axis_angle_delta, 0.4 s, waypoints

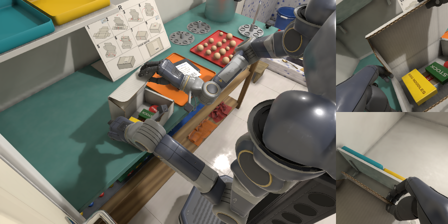R 512 -23 1033, 90 18 -39, 39 6 92, 1, tips 16 42 124, 24 58 126, 7 59 128, -10 44 55, -22 42 51. L 484 146 897, 17 -18 -97, -98 7 -18, 78, tips 15 -1 124, 24 -96 125, 6 -93 125, -10 -40 65, -21 -40 58. Base. Camera 149 462 1544, 31 -57 -76, -87 -50 2

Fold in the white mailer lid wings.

right position: 0.8 0.1 -2.4; rotation: -0.04 -1.00 0.03 12.0; gripper: 0.0; thumb: 0.0 0.4 -0.1; index: -0.1 -0.3 -0.1; middle: 0.0 -0.6 -0.2; ring: 0.0 -0.1 0.0; little: 0.1 0.0 0.1
left position: 0.1 0.0 -0.6; rotation: 0.23 0.97 -0.03 1.5; gripper: 7.7; thumb: 0.1 -0.1 0.0; index: 0.0 0.3 0.1; middle: 0.0 0.0 0.0; ring: 0.0 0.0 0.0; little: 0.0 0.0 -0.1
base: 0.0 0.0 0.0
